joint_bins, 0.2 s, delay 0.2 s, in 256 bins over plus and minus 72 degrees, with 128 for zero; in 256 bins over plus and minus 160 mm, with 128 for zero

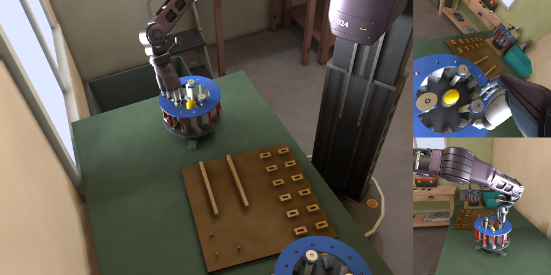R joints 88 66 -108 69 126 -61 -76, 485 -388 1037, -6 -13 -99, 41 90 -14, 39, tips 13 14 104, 20 65 105, 5 65 106, -8 34 55, -18 33 50. Torso joints 813. Base. Camera 1107 347 1853, -48 -48 -73, -63 77 -9

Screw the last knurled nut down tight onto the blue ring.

137 119 104 119 142 122 101 123 128 128 128 128 128 128 128 128 128 128 128 128 128 128 128 127 128 128 128
